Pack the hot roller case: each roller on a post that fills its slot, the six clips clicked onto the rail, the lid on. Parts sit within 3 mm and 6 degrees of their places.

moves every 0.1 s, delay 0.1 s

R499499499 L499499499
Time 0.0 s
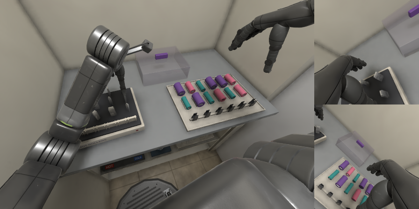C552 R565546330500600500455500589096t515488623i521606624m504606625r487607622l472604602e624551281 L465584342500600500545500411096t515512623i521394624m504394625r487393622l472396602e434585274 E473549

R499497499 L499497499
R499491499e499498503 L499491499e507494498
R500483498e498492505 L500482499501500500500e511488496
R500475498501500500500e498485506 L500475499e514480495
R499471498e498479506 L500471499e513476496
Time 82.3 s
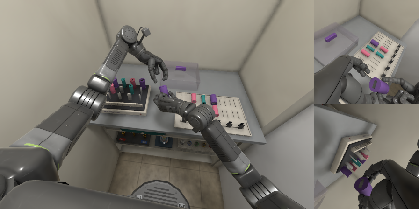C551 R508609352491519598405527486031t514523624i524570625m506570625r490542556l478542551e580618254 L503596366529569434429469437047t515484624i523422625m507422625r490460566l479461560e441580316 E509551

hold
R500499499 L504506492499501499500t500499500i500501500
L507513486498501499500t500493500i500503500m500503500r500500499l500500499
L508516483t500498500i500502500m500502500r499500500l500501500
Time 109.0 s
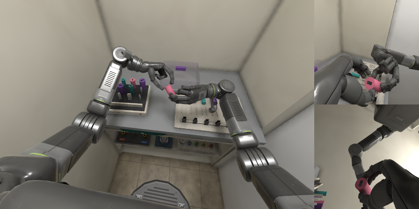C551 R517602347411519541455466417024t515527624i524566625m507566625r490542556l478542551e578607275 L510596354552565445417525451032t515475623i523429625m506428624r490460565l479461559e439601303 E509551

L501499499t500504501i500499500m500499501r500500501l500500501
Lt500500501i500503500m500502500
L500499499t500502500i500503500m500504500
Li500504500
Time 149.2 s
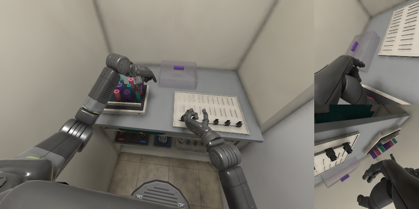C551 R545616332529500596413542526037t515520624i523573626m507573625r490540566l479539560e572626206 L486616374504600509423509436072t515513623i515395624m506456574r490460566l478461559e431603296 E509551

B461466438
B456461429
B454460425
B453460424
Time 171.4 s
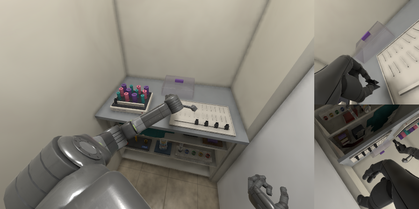C541 R596620286578500563443541571037t515520624i523573626m507573625r490540566l479539560e548631171 L516632400489594532481529406002t515466624i517441625m507455563r490458556l478458551e449609323 E544541

L444489518507499506500e453483501
L444489518506499506500e454481500
L443490518506499505500e455479498
L443490517505499504500
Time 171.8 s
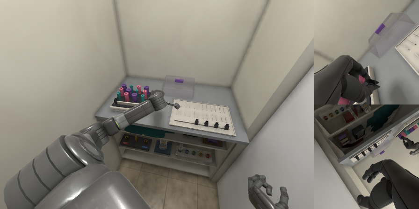C541 R596620286578500563443542571037t515520624i523573626m507573625r490540566l479539560e548631171 L495628407483590539480536409002t515466624i517441625m507455563r490458556l478458551e432603323 E544541

L442492515504499503500
L441495514503500502500
L440497513t503485495i501514495r500499500
L441498512501500501500
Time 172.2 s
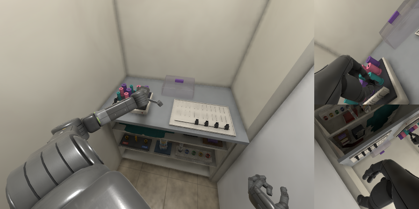C541 R596620286578500563443541571037t515520624i523573626m507573625r490540566l479539560e548631170 L472626413480588543479539410003t515466624i517441625m507455563r490458556l478458551e416593319 E544541

L441498512
L441498511
L440498512e473475486
L445502511
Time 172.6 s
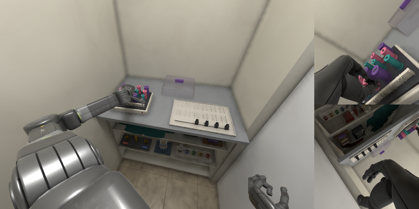C541 R596620285578500563443541571037t515520624i523573626m507573625r490540566l479539560e548631170 L453626417480588543479539410003t516466624i516441625m507455563r490457556l478458551e407586316 E544541

L454510511
L469513508
L485509505
hold
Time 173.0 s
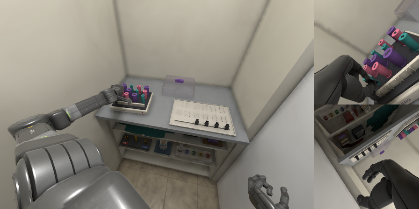C541 R596620285578500563443542571037t515520624i523573626m507573625r490540566l479539560e548631170 L437629421480588543479539410003t516466624i516441625m507455563r490457556l478458551e401582312 E544541

hold
hold
hold
hold
L502500500
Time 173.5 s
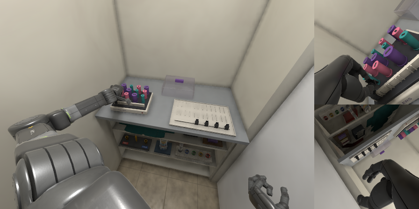C541 R596620285578500563443541571037t515520624i523573626m507573625r490540566l479539560e548631170 L436629421479588543479539410003t516466624i516441625m507455563r490457556l478458551e401582312 E544541

hold
hold
hold
L502504499499501500500
L502509498
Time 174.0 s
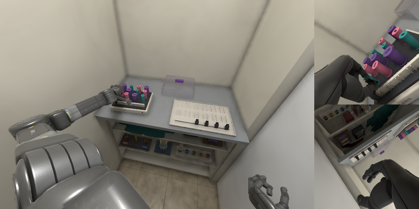C541 R596620285578500563443541571037t515520624i523573626m507573625r490540566l479539560e548631170 L437630421480588543479539410003t516466624i516441625m507455563r490457556l478458551e402582312 E544541

L502510499
L502507500
L502503503t501485495
L502501506499500501500
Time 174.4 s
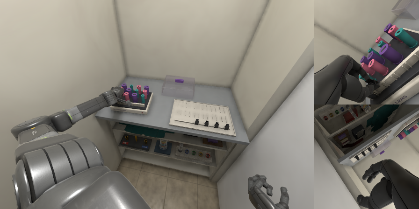C541 R596620285578500563443541571037t515520624i523573626m507573625r490540566l479539560e548631170 L437633421480588543478539410003t516466624i516441625m507455563r490457556l478458551e402584312 E544541

L503500508492498502500
L505500509485497503500
L505499507484496503500
L506499503486496502500
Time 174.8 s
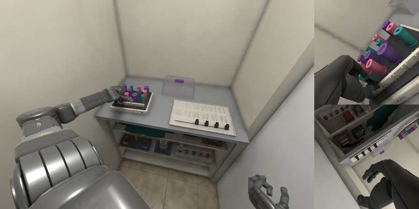C541 R596620285578500563443541571037t515520624i523573626m507573625r490540566l479539560e548631170 L438634423476593529480525405003t515466624i516441625m507455563r490457556l478458551e406576320 E544541

L505500501491497500500
L502502501494499498500
L496504501495500492500
L493503501495500486500
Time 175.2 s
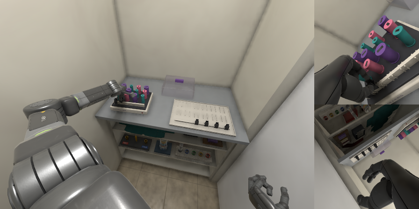C541 R596620285578500563443541571037t515520624i523573626m507573625r490540566l479539560e548631170 L438635423478596519483515403002t515466624i516441625m507455563r490457556l478458551e408574323 E544541

L494500501496499488500
L498499501
L501499500500500499500
hold
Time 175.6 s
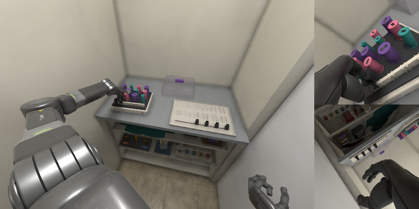C541 R596620285578500563443541571037t515520624i523573626m507573625r490540566l479539560e548631170 L437636424489598515485514402002t515466624i516441625m507455563r490457556l478458551e407573323 E544541

hold
hold
L498503500499500495500t503476490i504522490
L496509501498500491500t504470486i506528486
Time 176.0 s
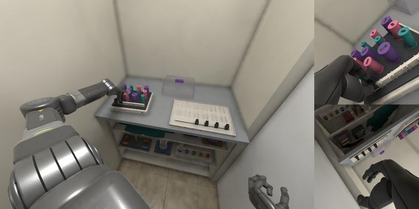C541 R596620285578500563443541571037t515520624i523573626m507573625r490540566l479539560e548631170 L437636424490598515485514402002t515466624i516441625m507455563r490457556l478458551e407573323 E544541

L496514501498500492500t504470486i505529486
L499517500i504530485
L501514499
L500512499
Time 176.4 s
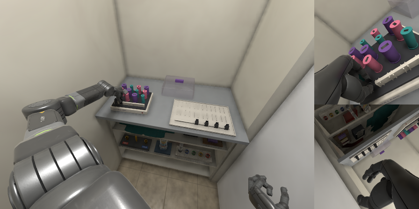C540 R596620286578500563443541571037t515520624i523573626m507573625r490540566l479539560e548631172 L436639425497599515486514402001t515464623i516441625m507455563r490457556l478458551e408575324 E544541

L500504499e499496501
L500496499
L501495499
L501496499500500500500
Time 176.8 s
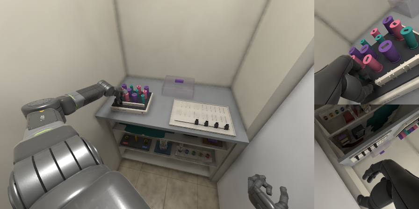C541 R596620286578500563443542571037t515520624i523573626m507573625r490540566l479539560e548631170 L436638424497599513486513402001t515465623i516441625m507455563r490457556l478458551e407573323 E544541

L502496499
hold
hold
Lt502484495i503516494
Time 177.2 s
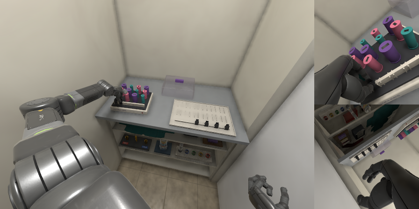C541 R596620285578500563443542571037t515520624i523573626m507573625r490540566l479539560e548631170 L436638424497599514486513402001t515465623i516441625m507455563r490457556l478458551e407573322 E544541

L501497498t500499500i500501500
L501496498t500501500i500499500
L503494497t500499500i499501500
L509485494t500500499i500501499
L519478490t500501499i500500499
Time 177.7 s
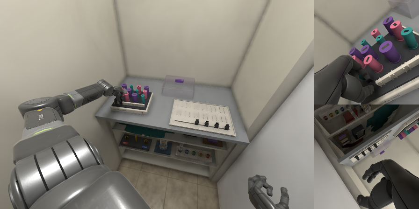C541 R596620285578500563443541571037t515520624i523573626m507573625r490540566l479539560e548631170 L436637423497599514486514402004t515466624i516438626m507455563r490457556l478458551e406571322 E544541

L538481487t500503500i500499499
L553491486t500504501m500500503r500502504l500501503
L563498487i499498500m500501504r500501503
L566499489t500502501m499501508r500502507l501502506
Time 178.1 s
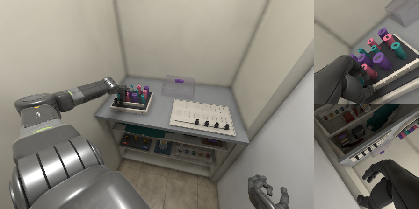C541 R596620285578500563443541571037t515520624i523573626m507573625r490540566l479539560e548631170 L450631419497599514486514402007t515469624i516437625m507456564r490458558l478459552e408572324 E544541

L567499489i499499500l500501503
L566499489t500501500r500500504l500500503
L565499487m500499503r500500502l500500502
L565499485501501499500m500500502r500500502
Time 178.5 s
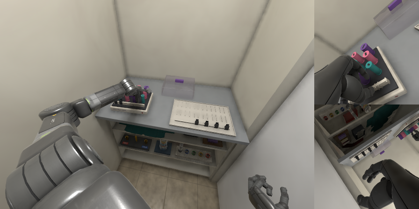C541 R596620285578500563443542571037t515520624i523573626m507573625r490540566l479539560e548631170 L472632415497599514486513402009t515470624i515436625m506457571r490459563l478460556e416583326 E544541

L564500482m500500502
L563502480502501499500m500500502r500500502l501500501
L562502479502501498500
L562502477503502498500
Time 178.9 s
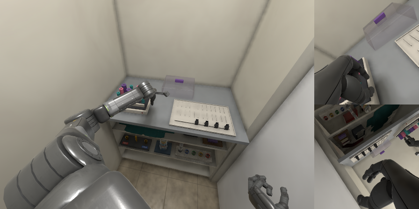C541 R596620285578500563443541571037t515520624i523573626m507573625r490540566l479539560e548631170 L495632410498599515486515402009t515471624i515436625m506457573r490459565l478460558e430594329 E544541

L561502477503502498500l500501501e539518501
L561502477502502498500e541516501
L561502477502501497500e543515499
L562502476502501497500e545514497
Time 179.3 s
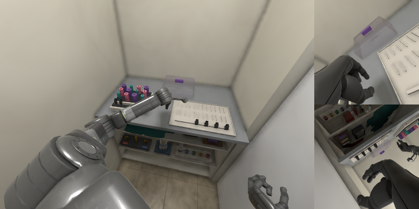C541 R596620286578500563443542571037t515520624i523573626m507573625r490540566l479539560e548631170 L521633401501598519484519403009t515471624i515436625m506457574r490459566l478461559e449603330 E544541

L562502476503502498500
L561502477503502498500
L561503477503502498500
L559504477502501498500
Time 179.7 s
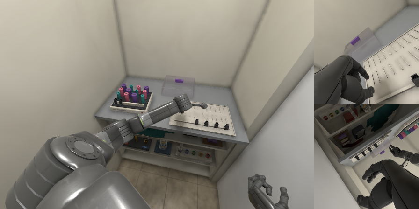C541 R596620286578500563443541571037t515520624i523573626m507573625r490540566l479539560e547631171 L544634392505597522482522404009t515471624i515436625m506457574r490459566l478461560e467607327 E544541

L549514481502501498500
L537523487
L519521493
L508509497
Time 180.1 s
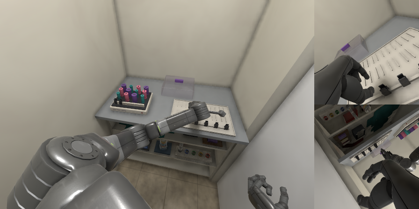C541 R596620286578500563443541571037t515520624i523573626m507573625r490540566l479539560e547631171 L561640386507597524482525405009t515471624i515436625m506457574r490459566l478461560e479609323 E544541

hold
hold
hold
hold
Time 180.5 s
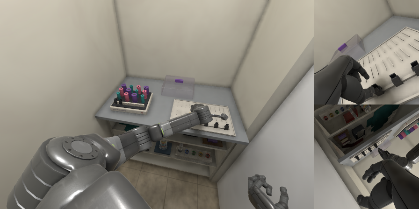C541 R596620286578500563443541571037t515520624i523573626m507573625r490540566l479539560e547631171 L562641386507597524482525405009t515471624i515436625m506457574r490459566l478461560e480609323 E544541

hold
L498499500
hold
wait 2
L500508498
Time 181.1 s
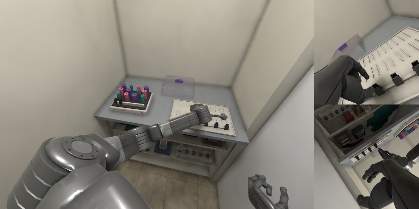C541 R596620286578500563443541571037t515520624i523573626m507573625r490540566l479539560e547631171 L561641386507597524482525405009t515471624i515436625m506457574r490459566l478461560e479609323 E544541

L500517498500501500500e498502499
L500521497
L499515499
L499508499
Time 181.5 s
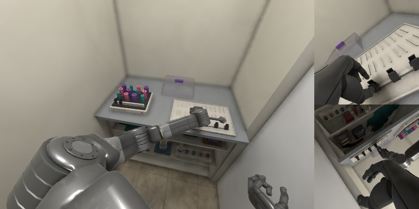C541 R596620286578500563443541571037t515520624i523573626m507573625r490540566l479539560e547631171 L561648385507597524481525405009t515471624i515436625m506457574r490459566l478461560e479610322 E544541

hold
hold
Lt500498500i500501500
Lt500496500i500503500
hold
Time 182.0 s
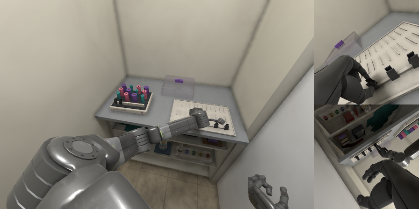C541 R596620286578500563443541571037t515520624i523573626m507573625r490540566l479539560e547631171 L561649385507597524481525405008t515470624i515436625m506457574r490459566l478461560e478610322 E544541

Lt500496500i500504500
Lt500497500i500504500
Lt500501500i500501500
Lt501495498i501505498m500500499r500500499l501500499
